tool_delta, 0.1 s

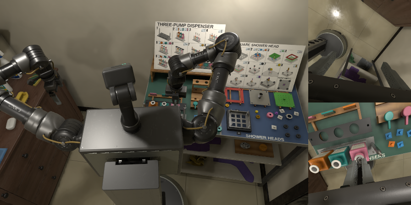R 65 1036 753, -1 100 0, 99 1 -16, 11. L -543 890 725, 0 100 0, -17 0 99, 110. Base. Camera 2057, -4 81 59, 100 6 0

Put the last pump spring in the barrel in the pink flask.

R500500502500500500497 L500500500 B500500500
